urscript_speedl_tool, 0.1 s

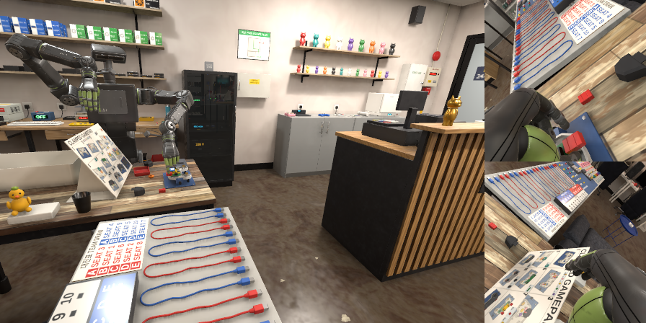R -710 137 1131, 0 100 0, 41 0 -91, 96, tips 15 -12 123, 21 106 124, 4 106 125, -13 107 122, -28 104 102. L -358 426 1075, 0 100 1, -36 -1 93, 18, tips 15 -23 124, 15 -71 125, 6 -43 74, -10 -40 66, -21 -39 60. Base. Camera 1244, 1 32 95, 100 -4 0

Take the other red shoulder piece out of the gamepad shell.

speedl(in_tool([0.000, 0.000, 0.000, 0.00, 0.00, 0.00]), a=5) # right
rq_move(0) # right
set_thumb([0.000, 0.000, 0.000]) # right
set_index([0.000, 0.000, 0.000]) # right
set_middle([0.000, 0.000, 0.000]) # right
set_ring([0.000, 0.000, 0.000]) # right
set_little([0.000, 0.000, 0.000]) # right
speedl(in_tool([-0.003, -0.004, 0.032, 0.00, 0.00, 0.00]), a=5) # left
rq_move(206) # left
set_thumb([0.000, 0.000, 0.000]) # left
set_index([0.000, 0.000, 0.000]) # left
set_middle([0.000, 0.000, 0.000]) # left
set_ring([0.000, 0.000, 0.000]) # left
set_little([0.000, 0.000, 0.000]) # left
set_base([0.000, 0.000, 0.00])
